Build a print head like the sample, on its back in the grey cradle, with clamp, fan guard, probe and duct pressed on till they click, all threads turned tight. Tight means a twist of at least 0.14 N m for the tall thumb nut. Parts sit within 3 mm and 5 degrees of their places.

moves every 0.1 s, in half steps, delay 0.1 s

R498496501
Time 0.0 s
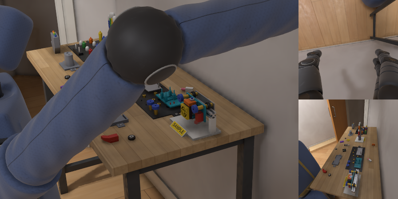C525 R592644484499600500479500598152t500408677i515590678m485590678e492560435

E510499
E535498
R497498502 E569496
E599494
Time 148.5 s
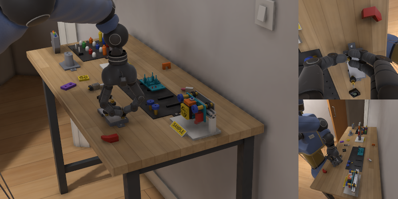C525 R468680614500600500401500483003t500485658i515510659m485512660e429558518

hold
hold
Rm500499500
Rt500499500m500499500
Rt500498500i500502500m500502500
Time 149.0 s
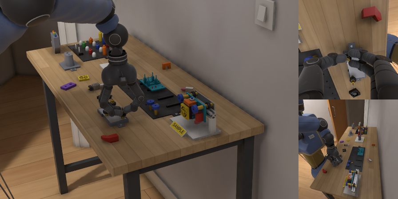C525 R468680614500600500401500483003t500485658i515510659m485512660e429558518

Rt500497500i500503500m500503500
Rt500496500i500505500m500505500
Rt500498500i500505500
Ri500504501
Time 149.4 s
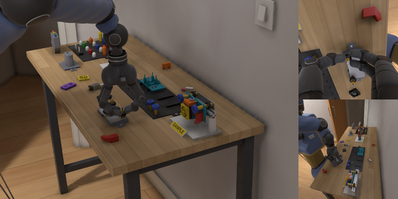C525 R468680614500600500401500483010t500481658i515513659m485516660e429558518

Ri500503501
R498488500
R498470500e488486497
R504456508500506500500e488478505
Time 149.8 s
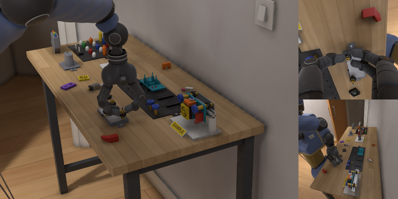C525 R468678614500600500401500483013t500481658i515517660m485517660e428558517

R515448519500520500500
R531460529500536500500
R542480540500552500500
R550496546500560500500e534506552
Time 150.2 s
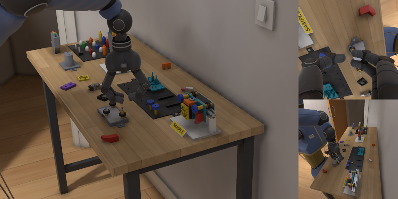C525 R474670620500600500400500509013t500481658i515517660m485517660e429554523

R552498548500562500500
R550496550500562498500
R550496550500562498500
R550502548500560498500e536516552
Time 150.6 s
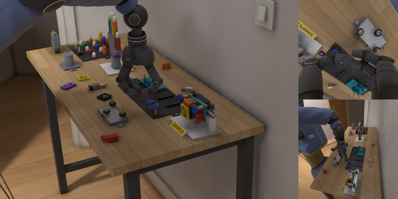C525 R484670629500600500412500548013t500481658i515517660m485517660e435555533

R550510548500560498500e536520552
R544522542500552498500e536528544
R533536532500534498500e533534532
R519540519500518498500e527532519
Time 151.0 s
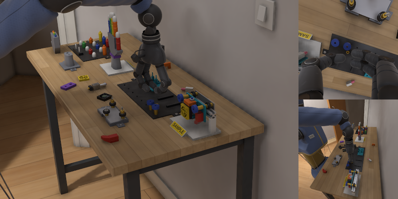C525 R495674639500600499439500579013t500481658i515517660m485517660e442559544

R508534508e518526507
R502522504e512518501
R498508502e506510498
R498500502
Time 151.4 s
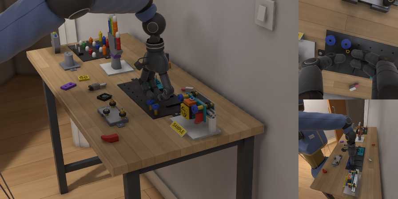C525 R497681640500600499443501582013t500481658i515517660m485517660e446564547

hold
hold
R498514498
R498526498
R498528498
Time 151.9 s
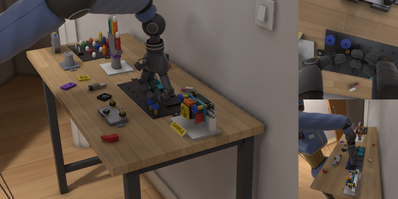C525 R497683640500600499443501582013t500481658i515517660m485517660e448566547

R498518500
R498508502
R498502502
hold
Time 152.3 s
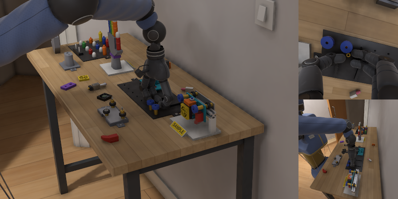C525 R497687640500600499443501582013t500481658i515517660m485517660e449567547

hold
Rt500505500i500496500m500496500
Ri500495500m500495500
Rt500505500i500495500m500495500
Rt500504500i500495500m500495500
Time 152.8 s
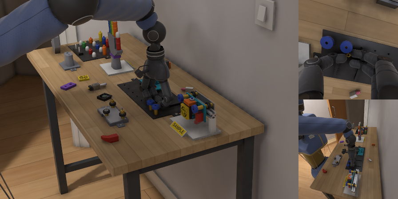C525 R497687640500600500443501582005t500485658i515513660m485513660e449568547

Rt500498500i500501500m500495500
Rm500495500
Rt500501499i500498499m500500499
Rt500503499
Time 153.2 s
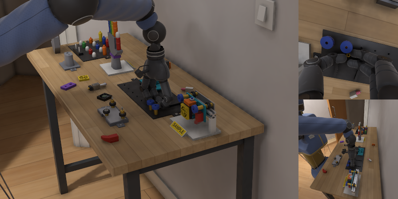C525 R497687640500600500443501582003t500485658i515513660m485508660e449568547

hold
hold
hold
hold
R498496502
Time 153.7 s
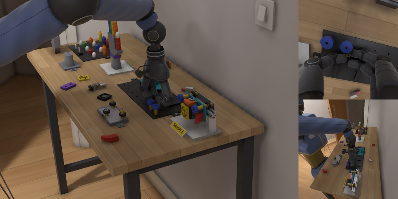C525 R497687640500600500443501582003t500486658i515513660m485510659e449568547

R498494502
R498492502
R498492502
R498492502
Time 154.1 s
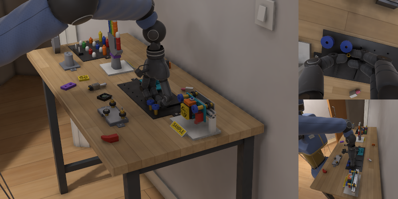C525 R497686640500600500443501582003t500486658i515513660m485510659e448567547

R498492500
R498492500
hold
hold
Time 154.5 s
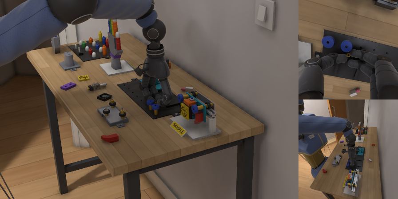C525 R497685640500600500443501582003t500486658i515513660m485510659e448567547

hold
R498482502
R498466502e490484502
R494448500i500497498e484474499
R486436497e480472493
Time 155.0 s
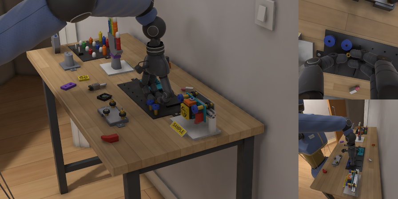C525 R497681640500600500443501582003t500486658i515513660m485510659e446563547

R468432491e475470479
R447436482e468472464
R425454473e466478452
R411478470500500502500e470490445
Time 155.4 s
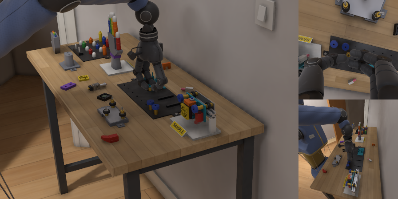C525 R489667637501600500443501582003t500486658i515513660m485510659e438556539

R407492468e475498443
R405498466e475504443
R405502468e476506445
R411506470e478508451
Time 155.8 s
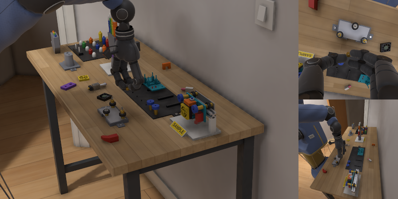C525 R469666629501600500443501582003t500486658i515513660m485510659e432556526

R429520477e490514461
R451536484e503522474
R472538493
R488530497
